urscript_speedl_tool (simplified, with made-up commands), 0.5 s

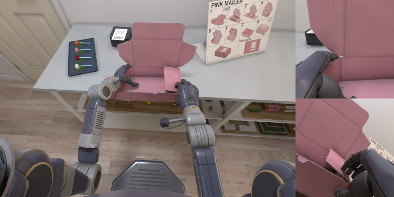R 131 490 340, -7 77 63, 5 -63 77, 40, tips 15 20 124, 21 75 125, 4 75 125, -12 70 122, -28 73 110. L -65 537 475, 63 71 32, 18 27 -95, 68, tips 15 -6 123, 21 -90 125, 4 -89 125, -12 -90 122, -27 -91 108. Base. Camera 564, 0 84 54, 100 0 0

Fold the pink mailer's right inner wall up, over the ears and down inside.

right: speedl(in_tool([0.003, 0.003, -0.004, -0.02, 0.02, 0.01]), a=5)
right: rq_move(146)
right: set_thumb([0.000, 0.000, 0.000])
right: set_index([0.000, -0.005, 0.000])
right: set_middle([0.001, -0.006, -0.001])
right: set_ring([0.000, 0.006, 0.000])
right: set_little([0.000, 0.006, 0.000])
left: speedl(in_tool([0.010, -0.008, -0.013, 0.01, 0.02, -0.02]), a=5)
left: rq_move(70)
left: set_thumb([0.001, -0.003, 0.001])
left: set_index([0.000, 0.000, 0.000])
left: set_middle([0.000, 0.000, 0.000])
left: set_ring([0.000, 0.000, 0.000])
left: set_little([0.000, 0.000, 0.000])
set_base([0.000, 0.000, 0.000])
